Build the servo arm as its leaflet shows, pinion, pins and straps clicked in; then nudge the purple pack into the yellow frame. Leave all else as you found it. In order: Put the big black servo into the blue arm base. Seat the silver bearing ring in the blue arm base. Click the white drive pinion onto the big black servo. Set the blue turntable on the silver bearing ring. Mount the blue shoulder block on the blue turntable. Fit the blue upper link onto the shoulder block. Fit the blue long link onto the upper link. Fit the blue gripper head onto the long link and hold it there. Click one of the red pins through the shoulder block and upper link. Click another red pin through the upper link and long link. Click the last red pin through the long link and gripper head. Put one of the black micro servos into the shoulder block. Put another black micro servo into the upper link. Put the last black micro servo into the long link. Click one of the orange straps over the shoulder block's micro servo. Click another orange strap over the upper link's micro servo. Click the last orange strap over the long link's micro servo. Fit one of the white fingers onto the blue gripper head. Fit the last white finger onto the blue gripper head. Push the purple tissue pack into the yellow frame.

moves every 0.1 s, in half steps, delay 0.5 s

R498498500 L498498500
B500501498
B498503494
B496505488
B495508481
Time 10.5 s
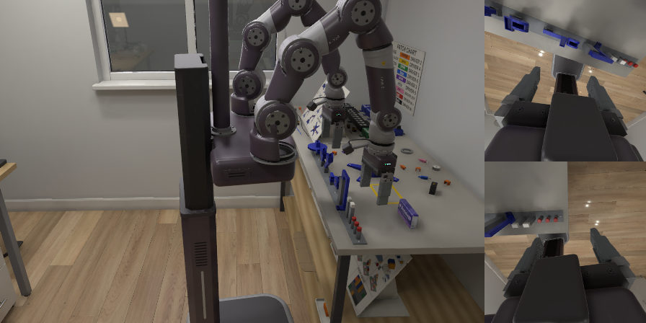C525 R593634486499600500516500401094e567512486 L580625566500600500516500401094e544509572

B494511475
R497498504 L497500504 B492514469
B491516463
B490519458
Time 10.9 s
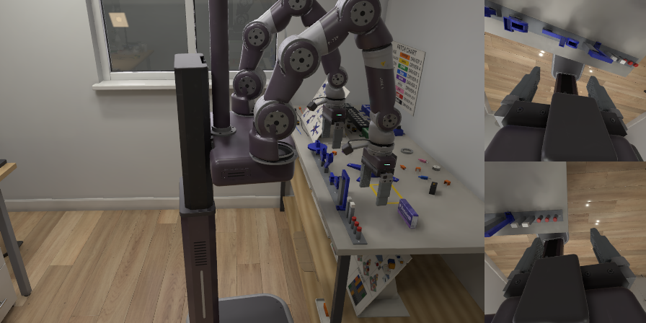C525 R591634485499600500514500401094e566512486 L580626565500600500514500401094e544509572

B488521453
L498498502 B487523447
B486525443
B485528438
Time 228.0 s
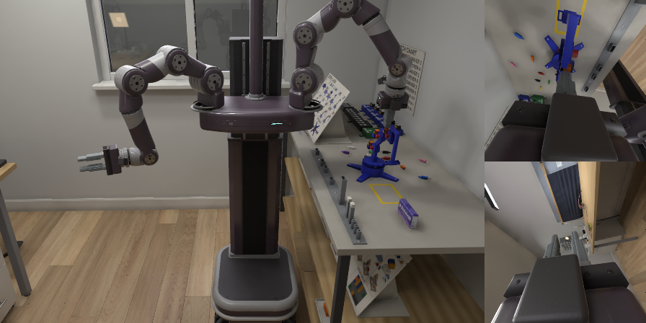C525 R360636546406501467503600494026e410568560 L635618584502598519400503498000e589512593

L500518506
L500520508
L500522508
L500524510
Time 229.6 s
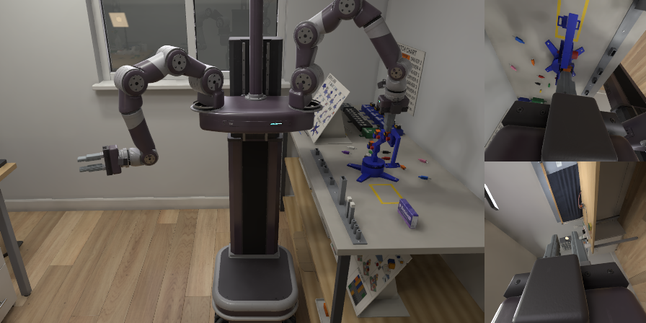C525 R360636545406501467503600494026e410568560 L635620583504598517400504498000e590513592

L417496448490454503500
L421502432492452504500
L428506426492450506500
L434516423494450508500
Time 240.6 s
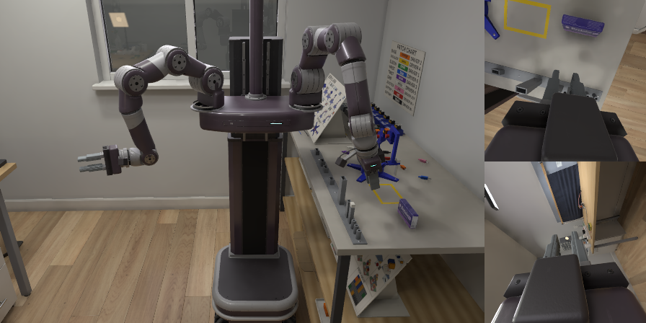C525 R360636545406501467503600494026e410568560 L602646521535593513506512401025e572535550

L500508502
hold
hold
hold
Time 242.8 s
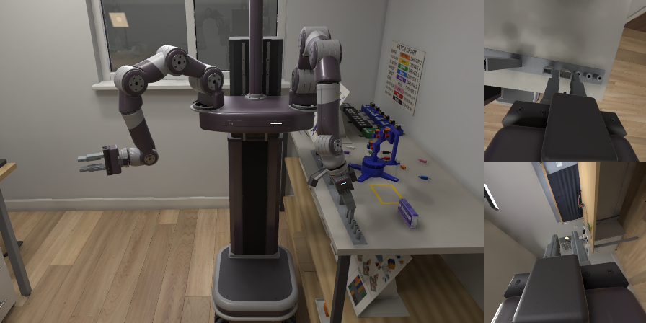C525 R360636545406501467503600494026e410568560 L589661516539592501503500400025e564546547

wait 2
L502480500
L502462500
L502454502
L502450502
L504438502
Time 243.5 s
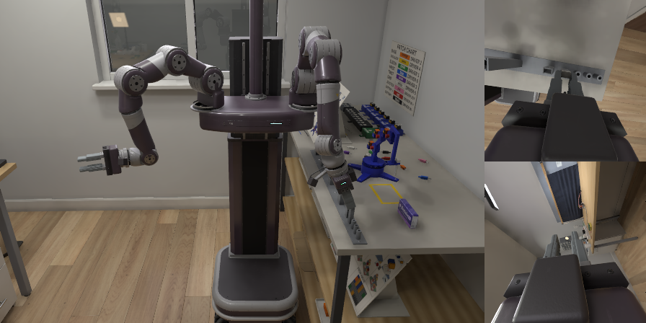C525 R360636545406501467503600494026e410568560 L589661516539592501503500400017e564546547

L510430504
L541446520504500498500
L570468538506500498500
L568478537506500498500
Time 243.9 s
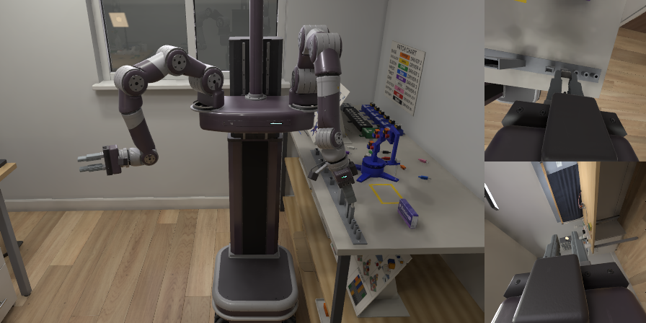C525 R360636545406501467503600494026e410568560 L589653516539592500502499400017e564538551

L551482529
L527488515
L510496506502498498500
hold
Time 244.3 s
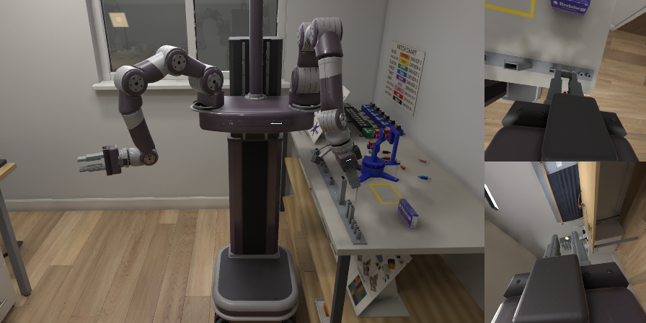C525 R360636545406501467503600494026e410568560 L592641518539592501502500400017e566531556

L500500502
hold
hold
B496500500
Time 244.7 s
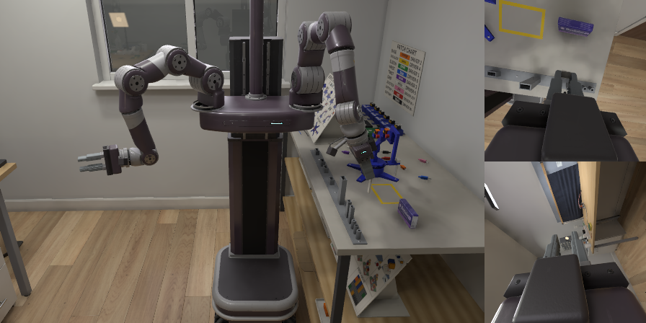C525 R360636545406500467503600494026e410568560 L603638524540592503502503400017e572527560

B484500500
B468500500
B457500500
B453500499
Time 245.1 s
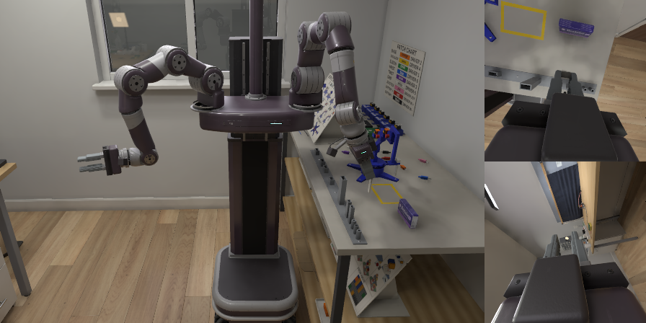C525 R360636545406501467503600494026e410568560 L603638524540591504503503400017e572528560

B458499499
B470499500
B486500500
hold
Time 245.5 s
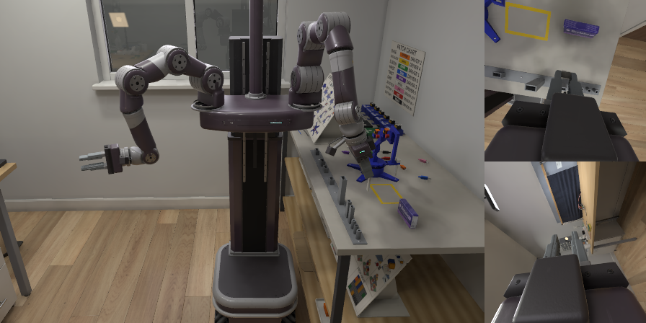C525 R360637551406501467503600494026e410568568 L603638529540591505503504400017e572527567

hold
hold
hold
hold
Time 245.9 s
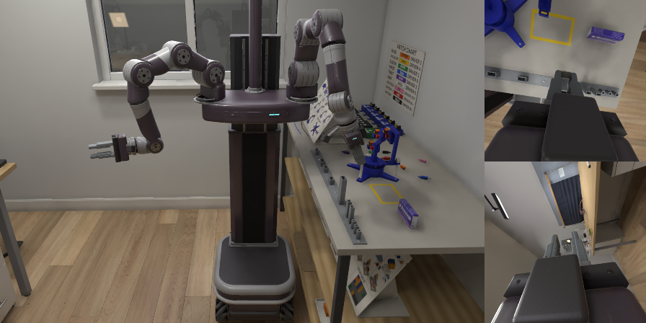C525 R360636572406500467503600493026e410568585 L603637550540591503503502400017e571528584

hold
hold
hold
hold
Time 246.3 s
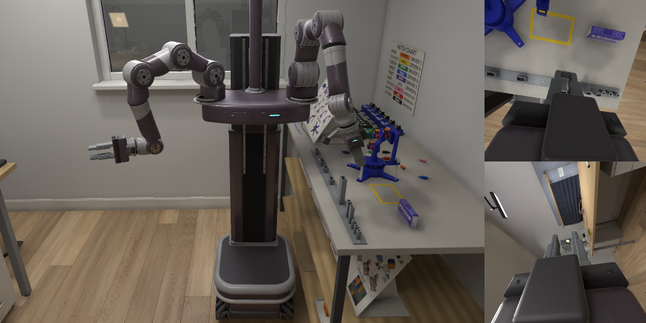C525 R360636571406501467503600494026e410568586 L603638548540591504503504400017e571528585

L523488513502500500500
L547474524504500498500
L566466533504500498500
L578460538506500496500
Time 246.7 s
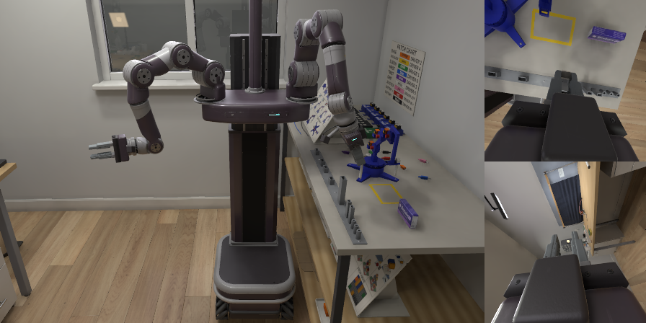C525 R360636571406501467503600494026e410568586 L603638549540591504503503400017e571528585

L580458540508500496500
L578462538508500496500
L560480537
L541496532504498498500
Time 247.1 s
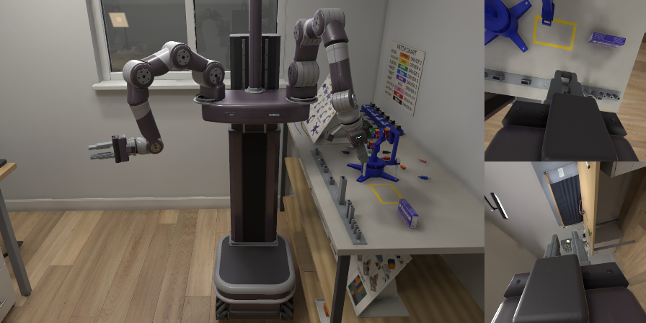C525 R360636571406501467503600494026e410568586 L608635552540591505502505400017e574526587

L521500519
hold
hold
hold
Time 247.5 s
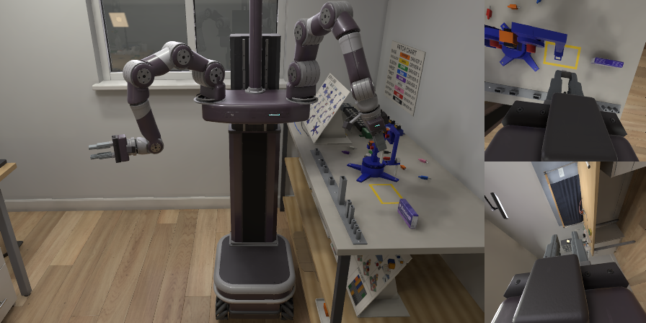C525 R360636571406500467503600494026e410568586 L627627560542590510502510401017e582521594

hold
hold
L502510502
L502520502
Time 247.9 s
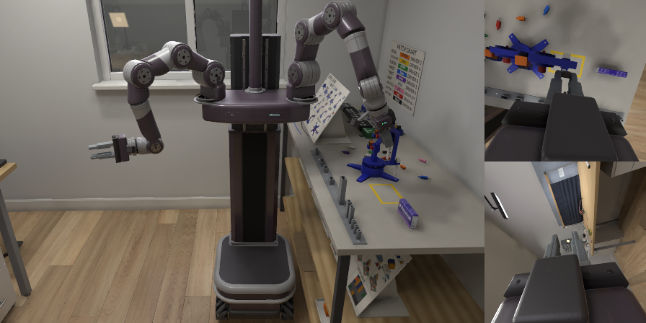C525 R360636571406501467503600494026e410568586 L630627564542590511503511401017e583521594

L502524504
L502528504
L502542506
L504552510
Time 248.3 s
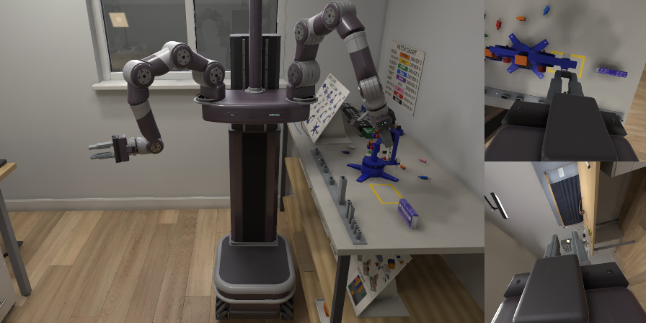C525 R360636571406501467503600494026e410568586 L630628564542590512503511401017e584522594

L504552508
L502544508
L500524506
hold
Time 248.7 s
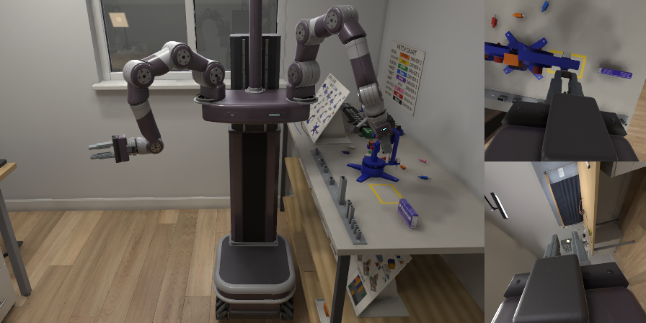C525 R360636571406501467503600494026e410568586 L631633564542590512503511401017e585525592

L500498502
hold
L502500502500500502510
L502498502500500502508
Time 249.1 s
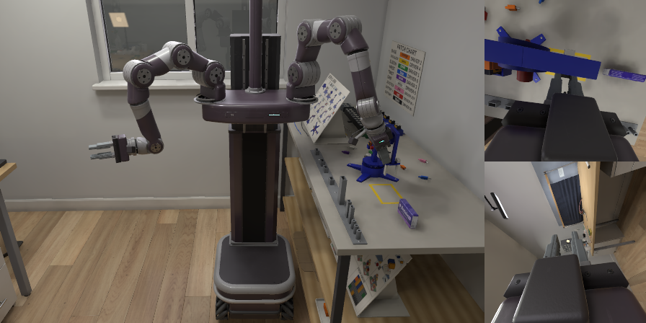C525 R360636571406501467503600494026e410568586 L631645565542590512503512401017e588533589

hold
hold
L500500502
hold
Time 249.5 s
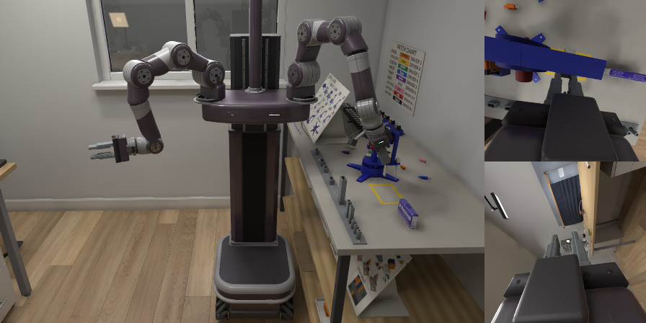C525 R360636571406501467503600494026e410568586 L631644565542590511503511401021e588533589

hold
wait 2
L494482500
L484464497
L478450495
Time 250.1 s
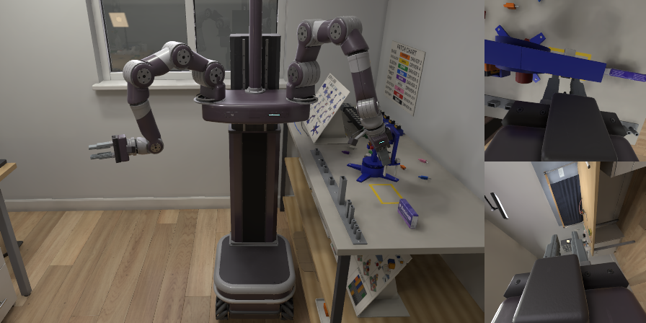C525 R360636571406501467503600494026e410568586 L631644565542590512503511401025e588533589

L481446489502498502500
L504466464504496506500
L531494435505492512500
L544516422505492516500
L542530424503494518500
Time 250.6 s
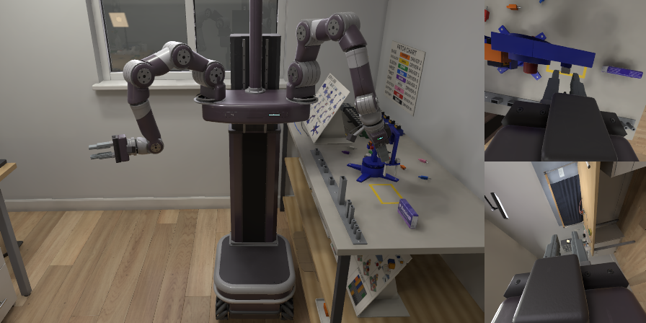C525 R360636571406501467503600494026e410568586 L628638564542590511503511401025e585528591

L527556445501496520500
L511580471497496522500
L505574488495498518500
L502554496495500512500
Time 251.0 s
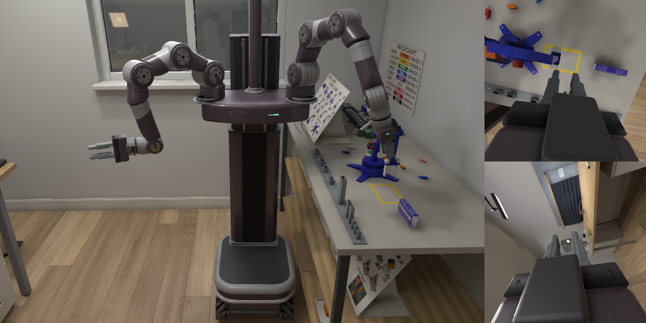C525 R360636571406501467503600494026e410568586 L631634554535592516506514401025e587527586

L500528500496500506500
hold
hold
hold
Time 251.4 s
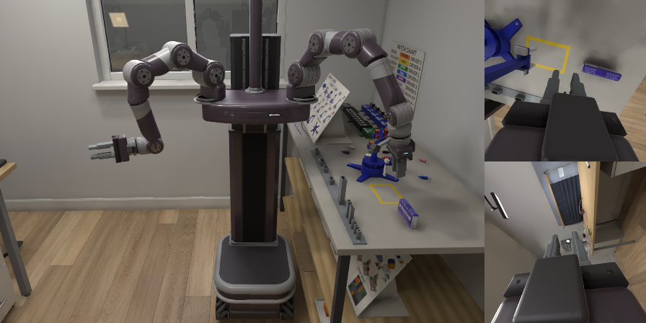C525 R360636571406501467503600494026e410568586 L636649543518597517507516402025e598544574

hold
hold
B504500500
B515500500
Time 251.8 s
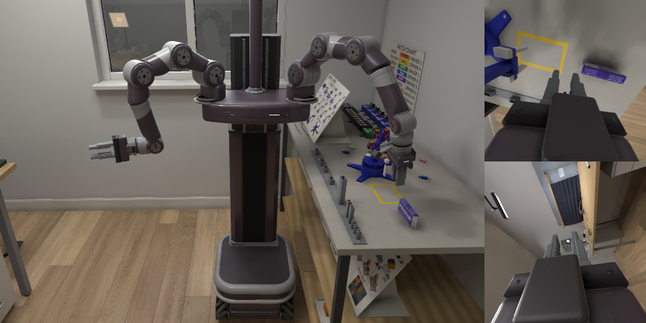C525 R360636571406501467503600494026e410568586 L636653543516597516506515401025e600547574

B530500500
B542500500
B549501500
B549501500
B541500500
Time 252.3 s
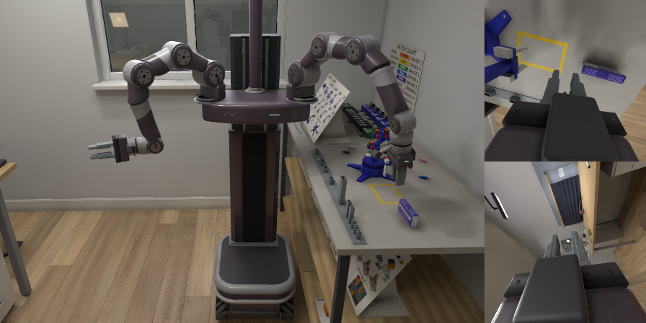C525 R360636571406500467503600493026e410568585 L636653543516598515506515401025e600547573

B529500500
B514500500
hold
hold
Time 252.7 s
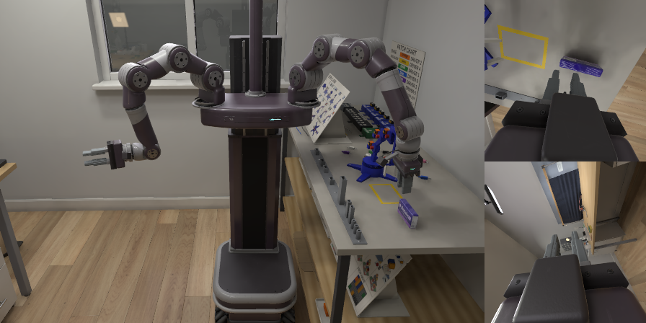C525 R360636550406501467503600494026e410568563 L636653522516597516506515401025e600547551

hold
hold
hold
hold
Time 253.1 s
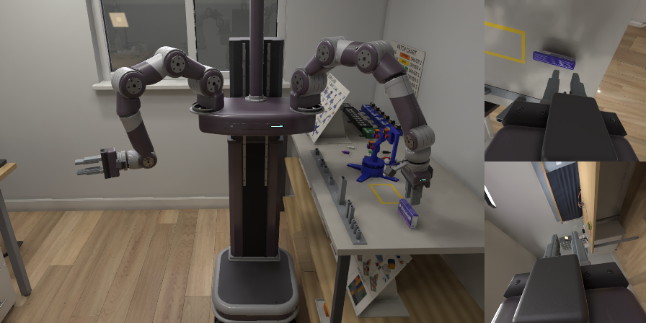C525 R360636540406501467503600494026e410568556 L636653511516597516506515401025e600546543

hold
R500498504 L509510478493502512475
L518526451489502523500
L520536451487502523500
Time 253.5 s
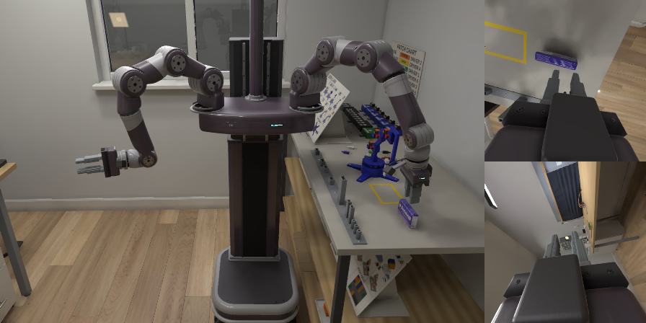C525 R360636540406500467503600494026e410568555 L636653512516597516506515401025e600547543

L516536465487504517500
L509520482
L502504496496500502500
L498498502
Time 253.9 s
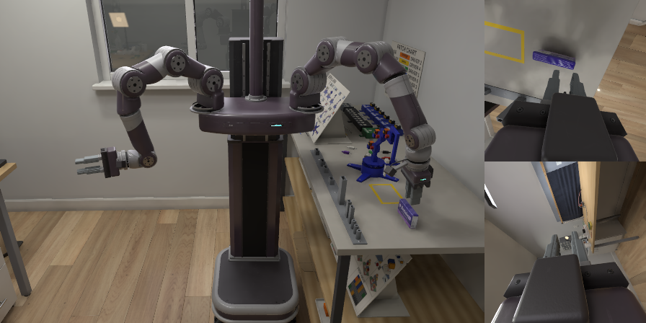C525 R360636541406501467503600494026e410568555 L637655509510599513505512401000e603552542

hold
hold
hold
L500526498
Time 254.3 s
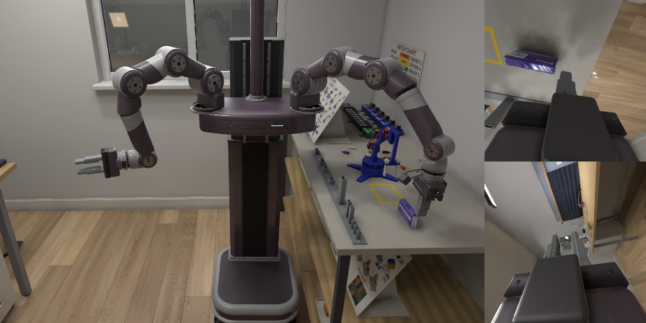C525 R361636540406500467503600494026e410568555 L640661502500600507502507400000e607559541

L500552496
L500564498
L502560502500500500500
L501540516
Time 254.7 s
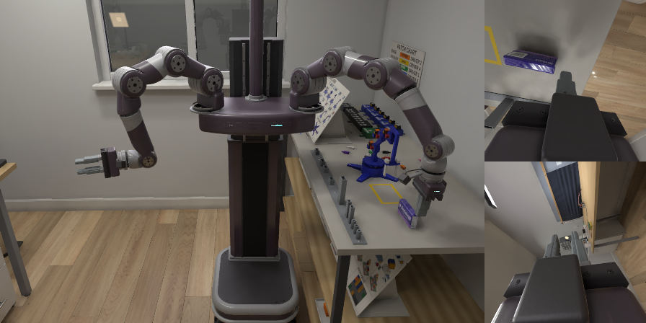C525 R360636540406501467503600494026e410568555 L639661502500600506502506400000e607559541

L499520530500500500500
L498506540502500498500
L498500548
L499498556504500500500
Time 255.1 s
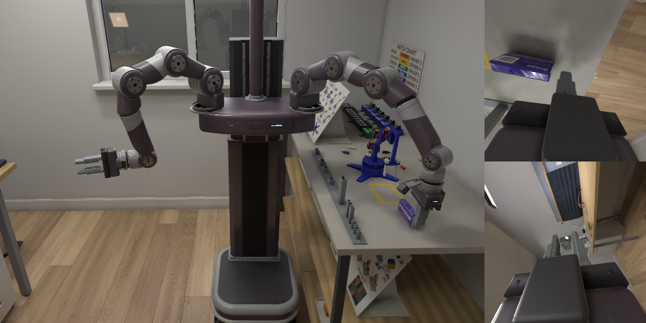C525 R360636540406501467503600494026e410568555 L639672501499600507502507400000e608570539

L499498562
L499498564504500500500
L497498564506500500500
L497498564
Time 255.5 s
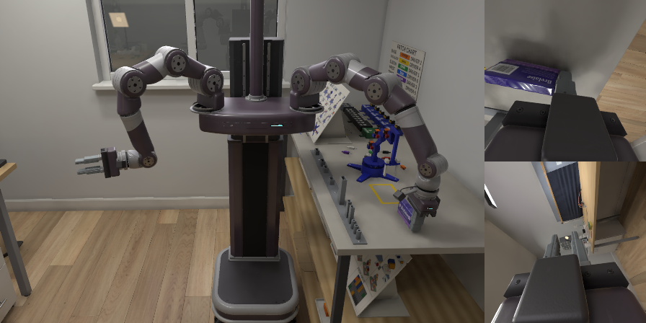C525 R360636540406500467503600494026e410568555 L639677506500600507502507400000e609570540

L499498564504502500500
L499498564506502500500
L499500564506500500500
L499500564504500500500
